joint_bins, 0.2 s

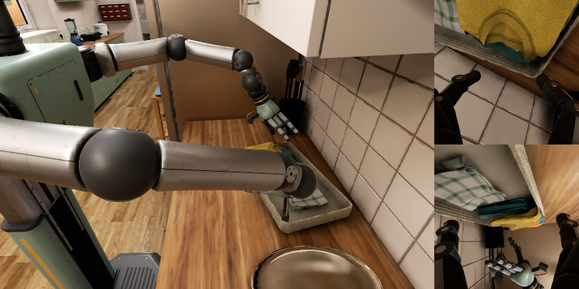R joints 94 20 -125 57 -15 44 -15, 722 -33 1014, 8 71 -70, -99 11 0, 126, tips 0 -75 145, 23 102 129, 0 74 147, -23 103 129. L joints 93 35 -100 70 -55 -4 58, 769 226 1044, 47 -16 -87, -30 90 -32, 74, tips 0 49 145, 23 -103 129, 0 -42 146, -23 -98 133. Torso joints 821. Base. Camera 547 -572 1524, -3 84 -55, 100 0 -4

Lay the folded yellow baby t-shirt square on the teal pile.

128 128 128 128 128 128 128 255 128 128 128 128 128 128 128 128 128 128 128 128 122 143 136 139 136 133 132 123 128 124 128 128 128 128 128 128 128 128 128 128 128 128 128 128
